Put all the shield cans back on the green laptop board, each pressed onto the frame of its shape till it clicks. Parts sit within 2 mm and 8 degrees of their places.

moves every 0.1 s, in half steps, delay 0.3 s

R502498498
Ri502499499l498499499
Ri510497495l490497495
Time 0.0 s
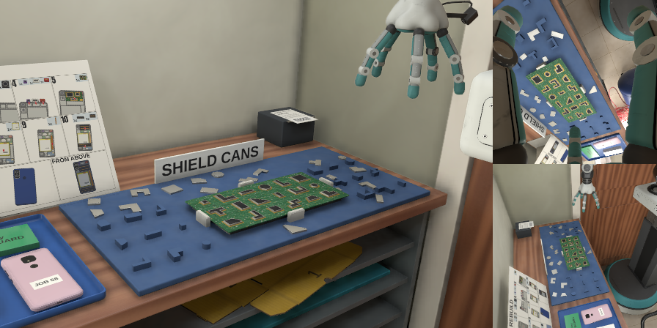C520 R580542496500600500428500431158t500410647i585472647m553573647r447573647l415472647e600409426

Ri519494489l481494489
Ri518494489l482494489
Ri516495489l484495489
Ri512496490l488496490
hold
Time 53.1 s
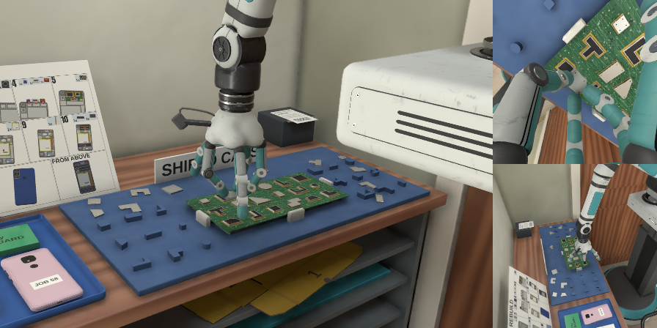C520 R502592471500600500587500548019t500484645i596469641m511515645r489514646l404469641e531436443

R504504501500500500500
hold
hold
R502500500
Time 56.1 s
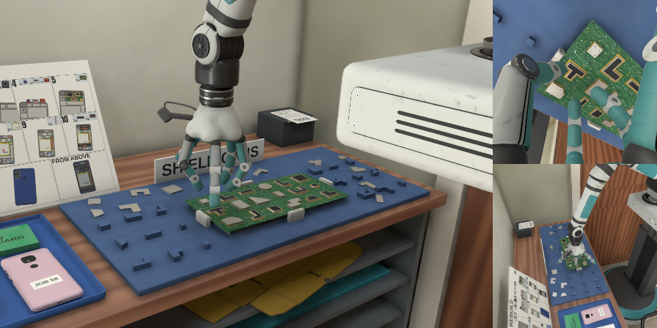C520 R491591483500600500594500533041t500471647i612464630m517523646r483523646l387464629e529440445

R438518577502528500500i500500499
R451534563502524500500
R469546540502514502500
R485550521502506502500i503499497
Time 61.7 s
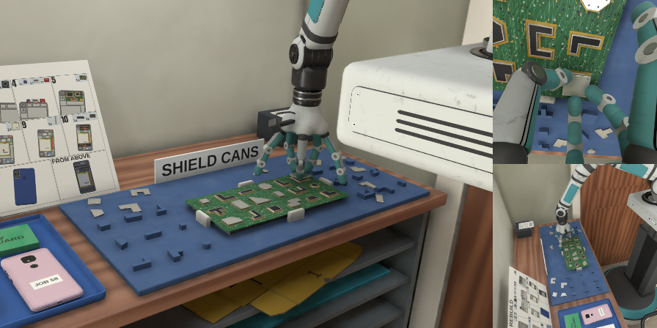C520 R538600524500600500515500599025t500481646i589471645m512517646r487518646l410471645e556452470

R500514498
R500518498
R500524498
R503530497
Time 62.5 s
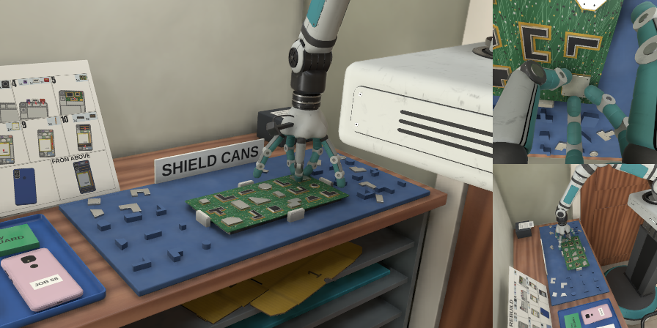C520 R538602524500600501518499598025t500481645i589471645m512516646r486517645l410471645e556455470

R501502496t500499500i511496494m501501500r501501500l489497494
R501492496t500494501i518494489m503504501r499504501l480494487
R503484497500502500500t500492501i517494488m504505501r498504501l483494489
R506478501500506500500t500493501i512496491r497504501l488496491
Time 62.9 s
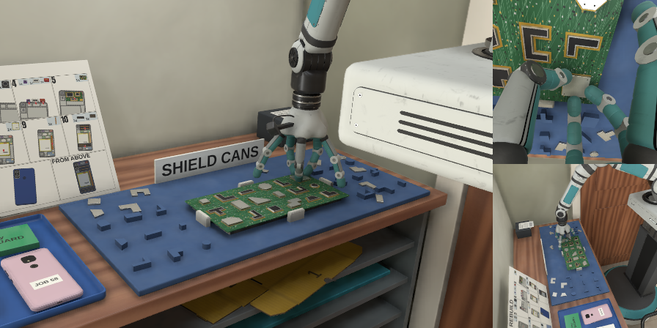C520 R538602524500600500518500598025t500481645i590471645m512517646r486517646l410471644e556454470

R513478505500516500500i509497493l493497494
R525484516500532500500r499501500
R539490527500550500500l497499497
R552496536500568500500
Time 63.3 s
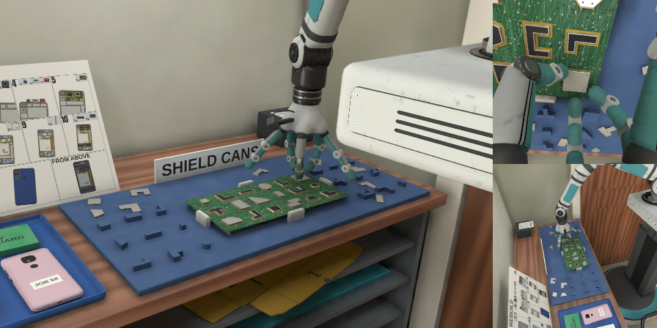C520 R538599524500600500522500598037t500474646i608465633m515521647r485521647l391465632e556452470

R559498541500580500500
R564498545500586500500
R568500545500590500500
R569500548502592500500
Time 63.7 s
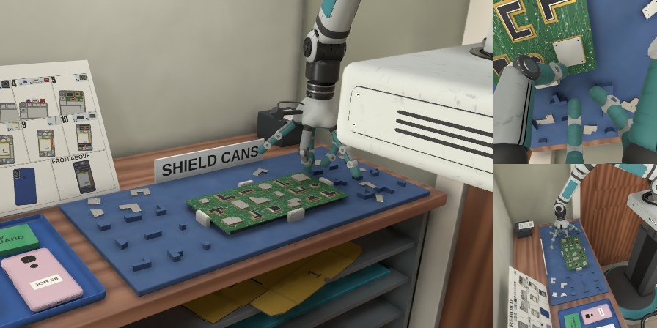C520 R547597531500600500559500581038t500473646i613463629m516522647r484522646l388463629e561452471

R568500545500590498500
R560500542500584498500
R553502538500576498500
R546508533502564500500
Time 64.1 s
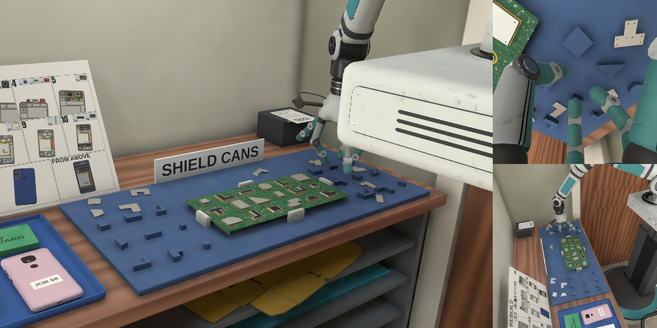C520 R561597541499600500596501527038t500473646i613463629m516522647r484522646l387463629e570457475

R538512525502550500500
R526518514500534500500
R513520507500518498500
R504512501502508498500
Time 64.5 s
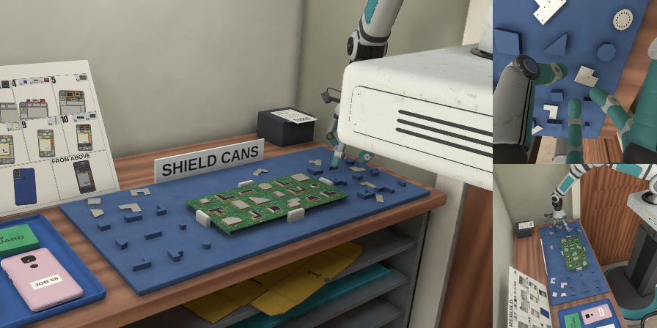C520 R572599549499600500597500475038t500473646i613463629m516522647r484522646l387463629e576463477

R500502498
hold
hold
R500508498
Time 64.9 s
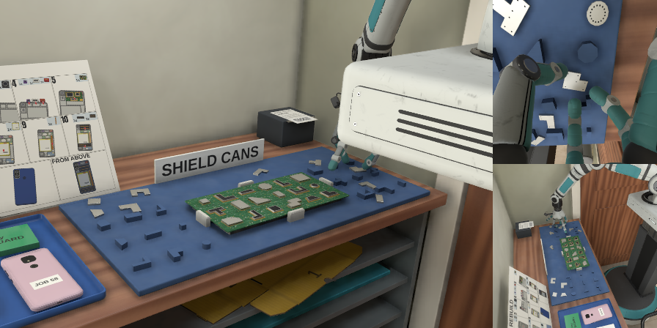C520 R575602551500600500593500463038t500473646i613463629m516522647r484522646l387463629e578467479

R499516496
R499512496
hold
hold
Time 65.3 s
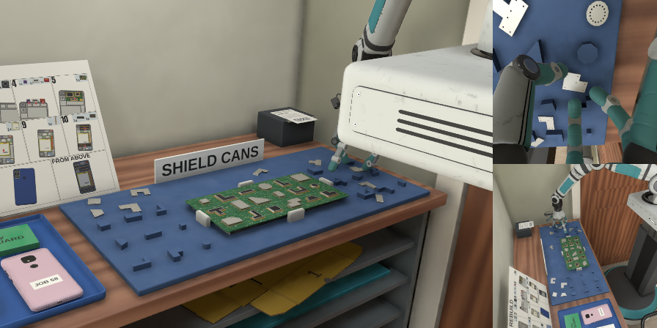C520 R575604551500600500593500463038t500473646i613463629m516522647r484522646l387463629e578468479

hold
R500498498t500503500m498497500r502498500
R500500498t500504500m497496500r503496500
Rt500504500m497496500
Rt500504500m497496500r503496500
Rt500504500m497495500r503496500
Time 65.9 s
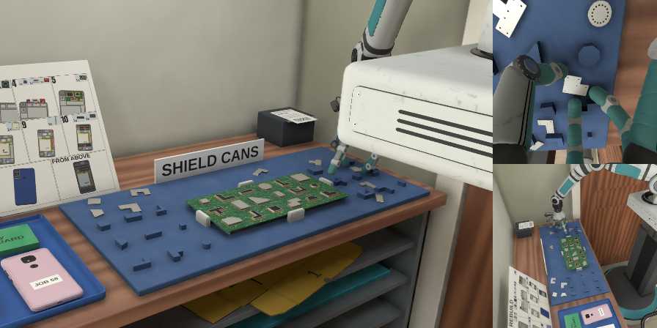C520 R575605551500600500593500463036t500474646i613463629m515521647r485521646l387463629e578469479

Rt500505500m499498500r503496500
Rt500502499i499500501m498497498r501499499l501500501
Rt500504497i496501504m497496496r502497497l504502504
Ri494502505m497496497l506502505
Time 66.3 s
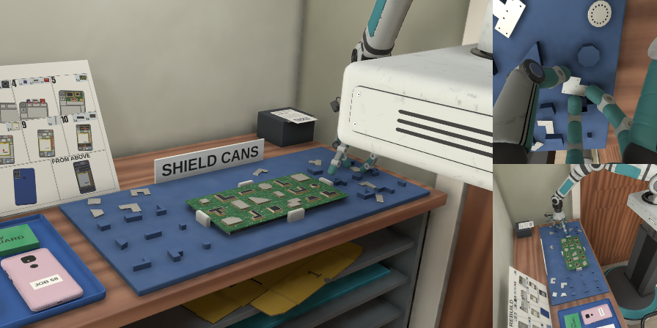C520 R575605551500600500593500463026t500479647i613463629m513517648r488517647l387463629e578469479

R501496496t500505498i493502506m496495498r503496498l506502505
R499484496i494502505l506502505
R496468491500498500500i494502505l506502505
R487458475500496500500t500505498i494502505l506502504
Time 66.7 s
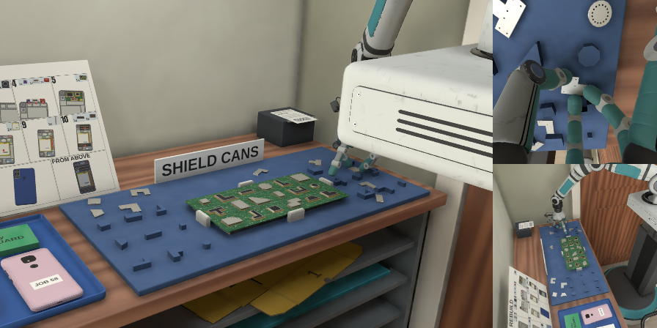C520 R575605551500600500593500463022t500481645i608465633m511515645r489515645l391465633e578469479

R475458454500492500500i494502504l506502504
R463470426500488500500i497501502l506502504
R453484408500484500500l507502504
R445494396498482500500
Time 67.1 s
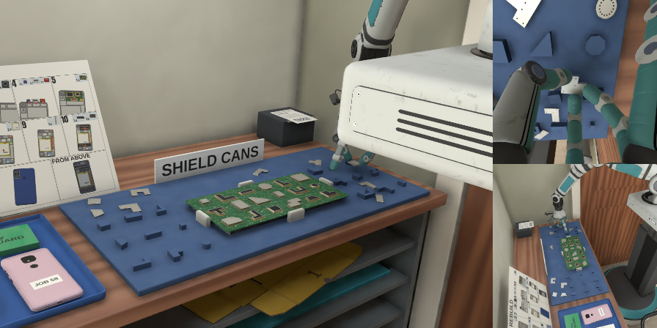C520 R573599547500600500594500465021t500481646i602467638m511514646r489515646l398467638e578463478

R444496392498480500500l507502504
R448498399500482500500l506502503
R454500410500484502500
R461504424498488502500
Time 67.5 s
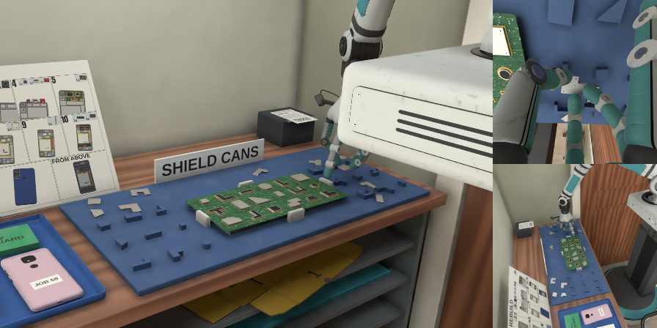C520 R563596528500600500597500476021t500481646i597468642m511514646r489515646l405469642e572450472

R470508440498490500500
R480514461500492500500
R489516477
R496510489
